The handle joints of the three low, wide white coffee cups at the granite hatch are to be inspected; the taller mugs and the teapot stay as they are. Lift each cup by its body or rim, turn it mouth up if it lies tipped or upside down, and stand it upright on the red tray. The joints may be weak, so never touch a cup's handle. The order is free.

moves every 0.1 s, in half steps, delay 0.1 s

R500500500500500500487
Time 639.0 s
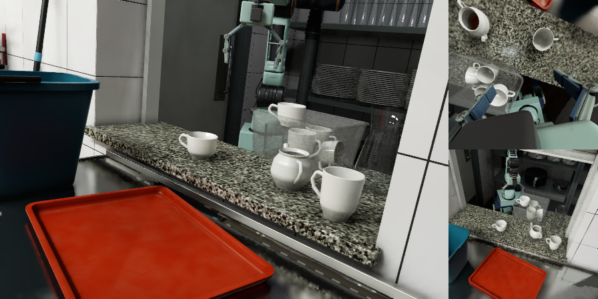C515 R521513545500600500401500514138e549456628

R496506498
R488514495
R479526491500502500500
R471538484498504502500
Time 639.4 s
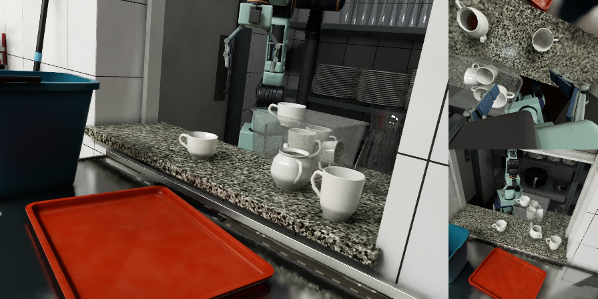C515 R520515544500600500401500514125e548456627

R467544480496508504500
R467546482494514506500
R471542484491520509500
R475536486489526511500
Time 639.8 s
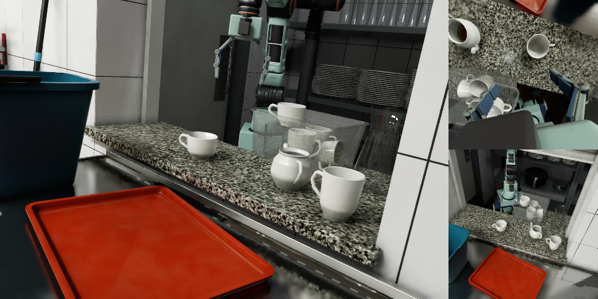C515 R512525540496600497403497523125e547456624

R481528489487528511500
R481526491487530513500
R483526491487530513500
R483528489487530513500
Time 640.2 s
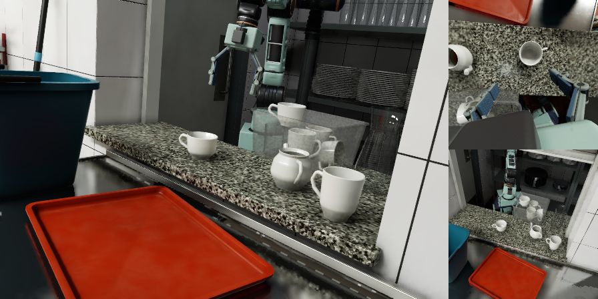C515 R508531538486599490410491544125e548456627

R481528491487528511500
R483526491487528511500
R483526491487530513500
R483528491487530513500
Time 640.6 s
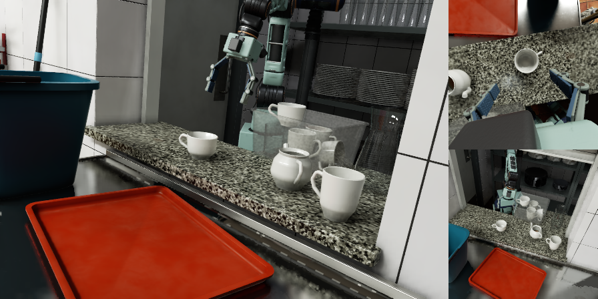C515 R504537536474596485423489563125e549456629

R483528491487530513500
R483526491487530513500
R483528491487530511500
R482528493487528511500
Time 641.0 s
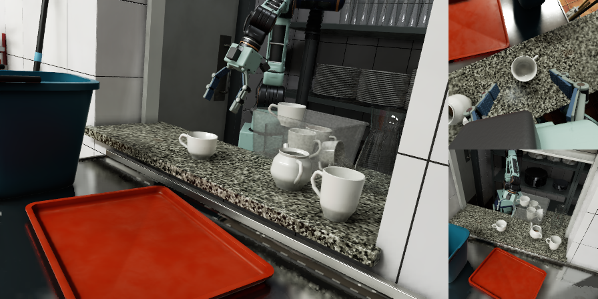C515 R500543534462591484441489580125e549456628

R482528493487528513500
R484528493487530513500
R482528493487530513500
R482530493489530511500
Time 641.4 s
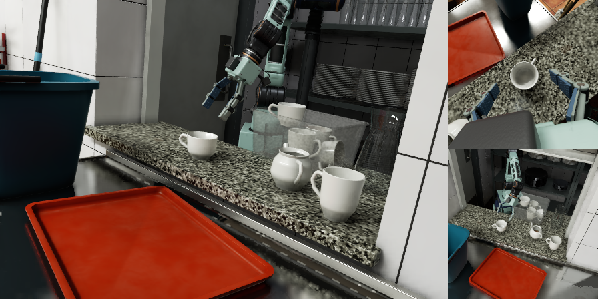C515 R497550532450585485461493592125e550457623

R482528493489528511500
R484526493489524511500
R488522497492518508500
R492518498494512504500
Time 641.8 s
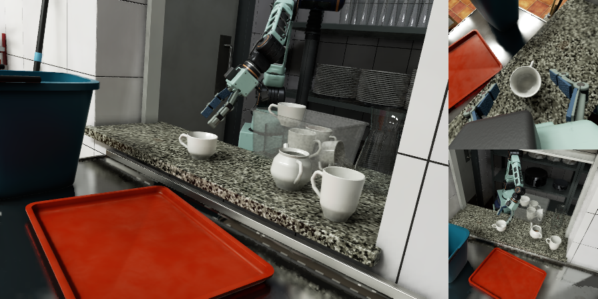C515 R493556531441580489480498598125e551458615

R496510498498506504500
R498504500500502502500
hold
hold
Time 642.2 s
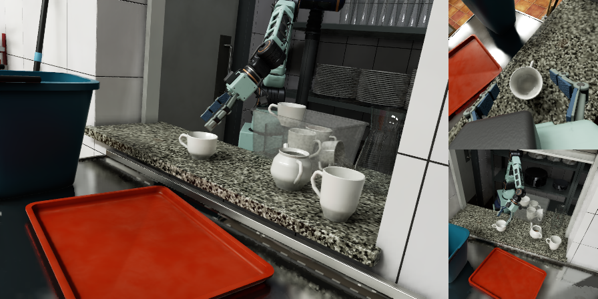C515 R492558530439579490484500599125e551459612

hold
R498508500
R496518500
R492530502
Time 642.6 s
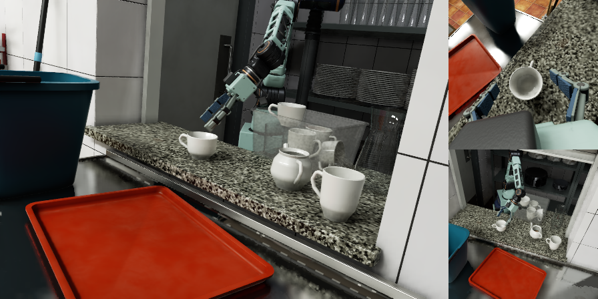C515 R492559530439579490484500599125e551459612

R490538501
R488538499
R488536497
R492526500
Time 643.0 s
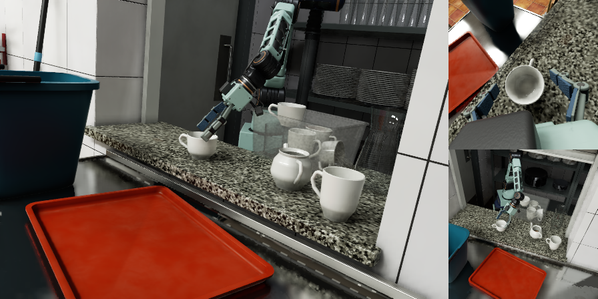C515 R490567530439579491484500599125e551461608

R496516500
hold
R500502500
hold
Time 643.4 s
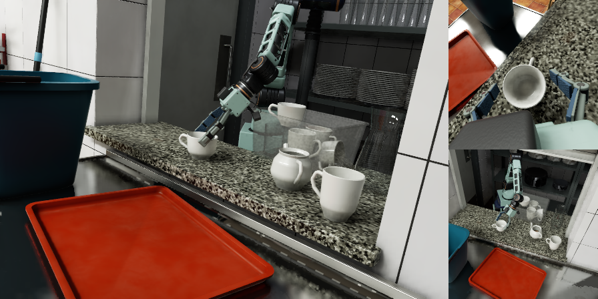C515 R489570530439579491484500599125e551462605

hold
R500500498500500500460
R500500498500500500460
R500500500500500500460
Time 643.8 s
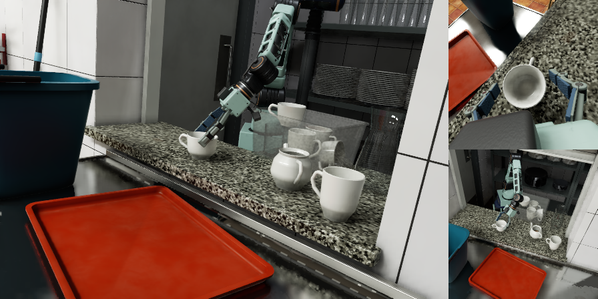C515 R489570530439579490484500599117e551462605

R500500500500500500464
hold
R500500500
hold
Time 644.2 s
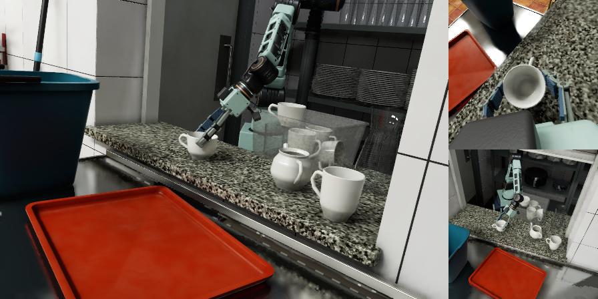C515 R489570530439579491484499599090e551462605

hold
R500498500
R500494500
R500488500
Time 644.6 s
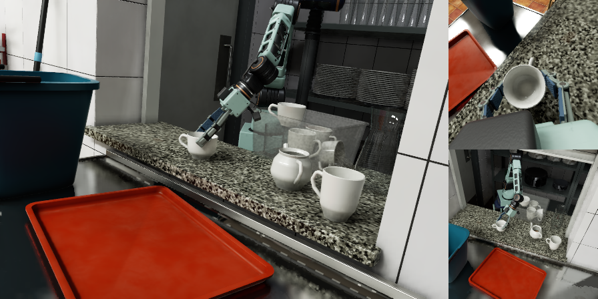C515 R489570530439579491484499599090e551462605

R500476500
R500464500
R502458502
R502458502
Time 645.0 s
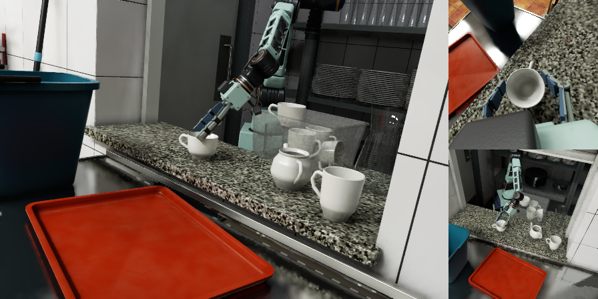C515 R489564530439579490484500599092e550461608

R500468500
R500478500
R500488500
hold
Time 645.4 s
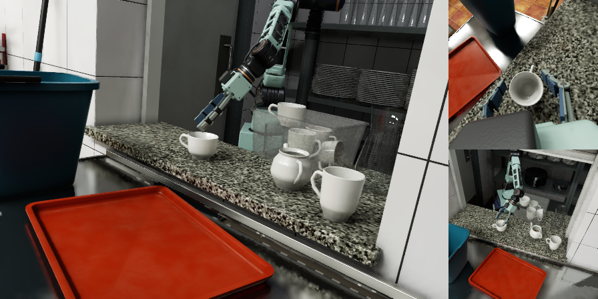C515 R489557530439579490484500599092e550460612

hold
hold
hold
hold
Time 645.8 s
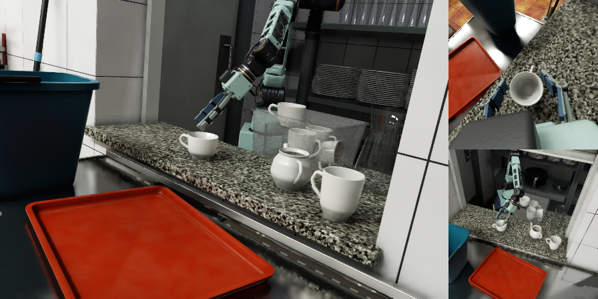C515 R489557530439579490484500599082e550459612

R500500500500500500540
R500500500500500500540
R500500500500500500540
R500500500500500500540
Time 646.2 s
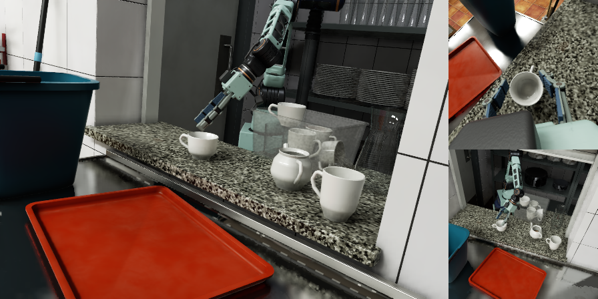C515 R489557530439579490484500599087e550460612

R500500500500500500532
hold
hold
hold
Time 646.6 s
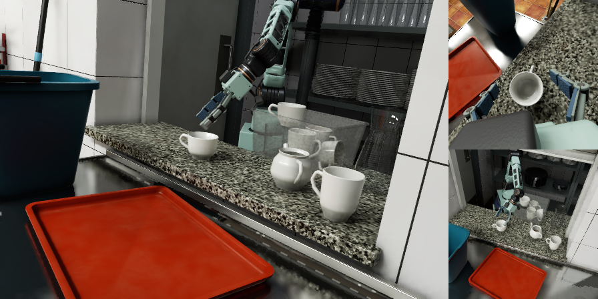C515 R489557530439579490484500599125e550460612

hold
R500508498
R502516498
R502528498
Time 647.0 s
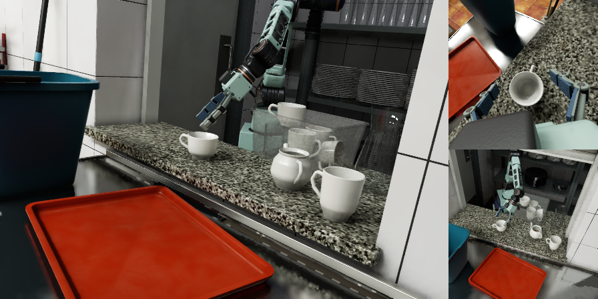C515 R489559530439579491484500599125e550460612

R502536500
R502540500
R502538500
R502528498
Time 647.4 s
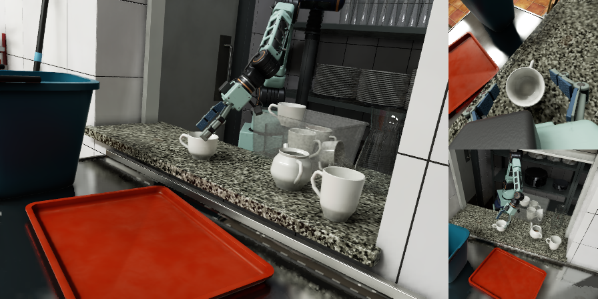C515 R489566530439579491484500599125e551461608

R500518500
R500510502
hold
hold
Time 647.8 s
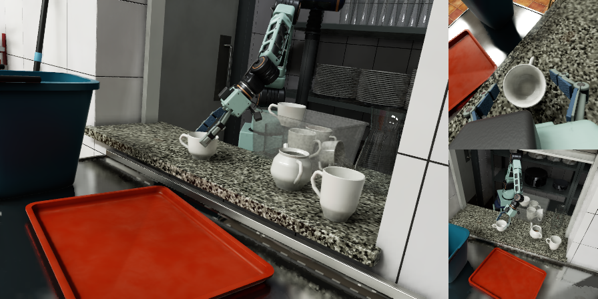C515 R490570530439579491484500599125e551462605

hold
R500498498500500500460
R500498498500500500460
R500500500500500500460
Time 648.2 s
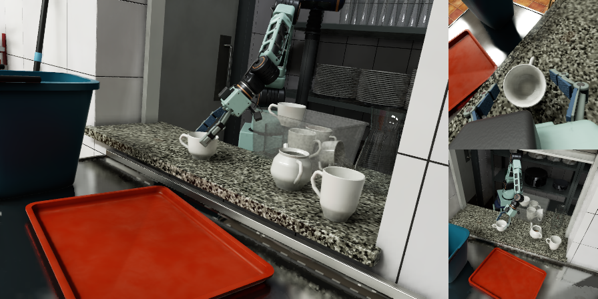C515 R490570530439579490484500599121e551462605

R500500502500500500460
R500500500500500500472
R500500500
hold
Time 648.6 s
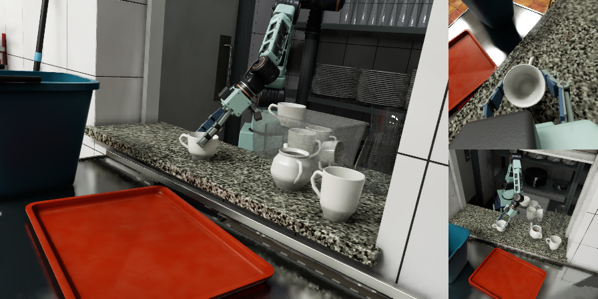C515 R490570530439579491484500599091e551462605

hold
R500498500
R500494500
R500484500
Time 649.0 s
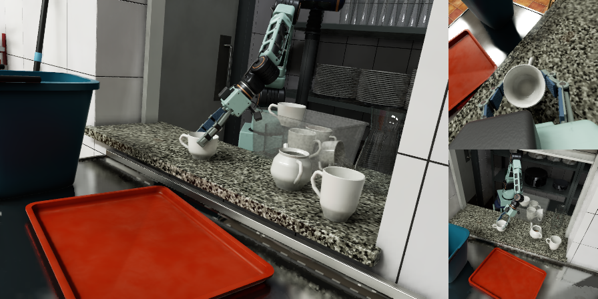C515 R490570530439579491484499599090e551462605

R500470500
R500460500
R500456500
R502458500
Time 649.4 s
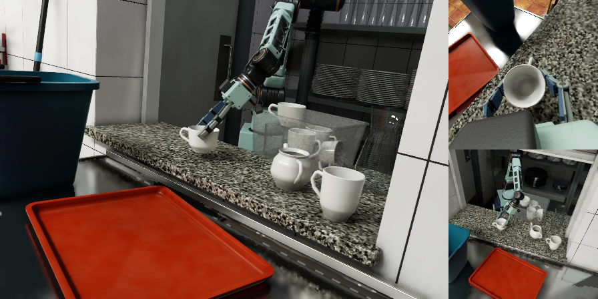C515 R489563530439579491484500599090e551461608

R502470500
R500480500
hold
hold
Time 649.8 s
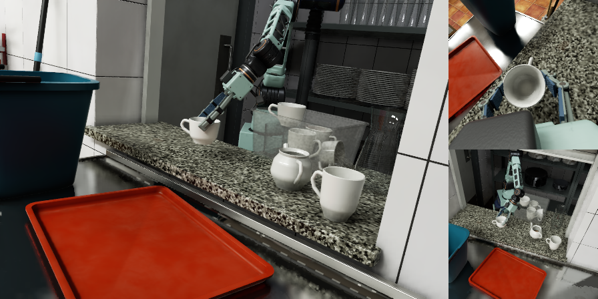C515 R489557530439579490484500599090e551460612

hold
R499496486500496500500
R496492468500490500500
R494492442500482500500
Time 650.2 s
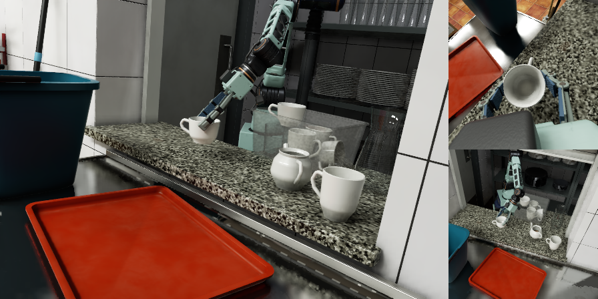C515 R489557528439579489482500598090e551460612

R489492419498472500500
R486496397498466500500
R483502383498460500500
R483512377500458502500
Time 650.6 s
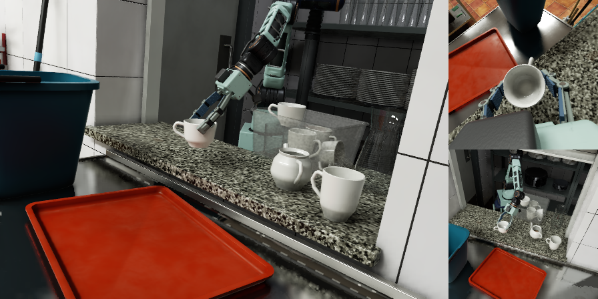C515 R487556509444579477462500592090e549463604

R482518375500456502500
R483524377498458502500
R483530379498458500500
R485536381498458500500
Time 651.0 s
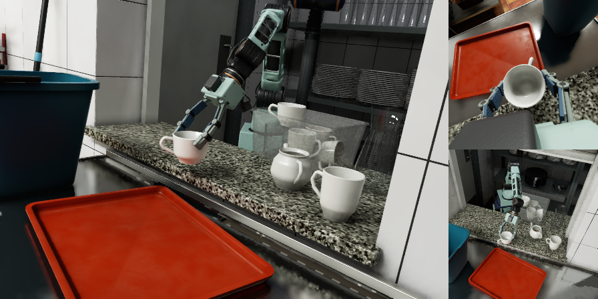C515 R483561482453579461435499576090e541471590

R485540383498458500500
R487546383498456500500
R487550387498458500500
R488554401496466502500
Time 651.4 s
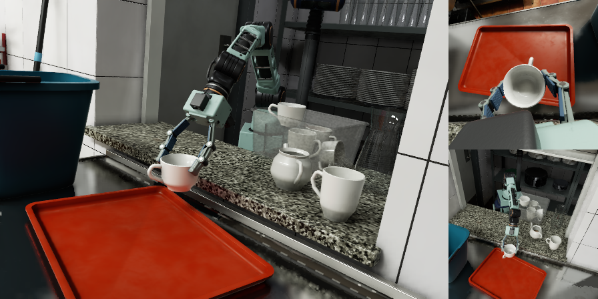C515 R480571456468580449414499552090e526488576

R491558419496472502500
R493556443496480500500
R494550466498488500500
R499536482
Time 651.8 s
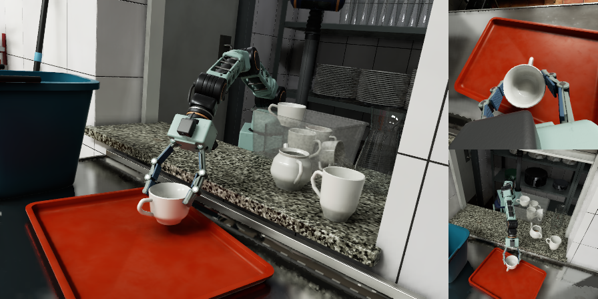C515 R478584441478579443407500536090e517511565

R502524494
R502514500
R502506502
R502504500
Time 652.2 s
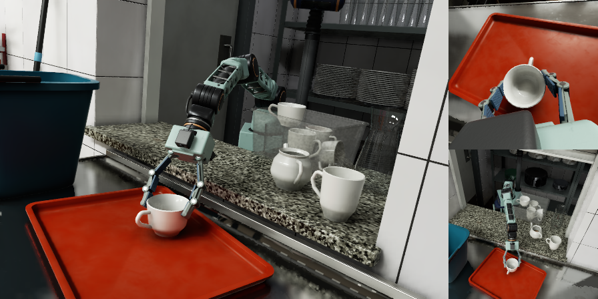C515 R478588440478579442406500535090e516516563

hold
hold
R500504500500500498527
hold
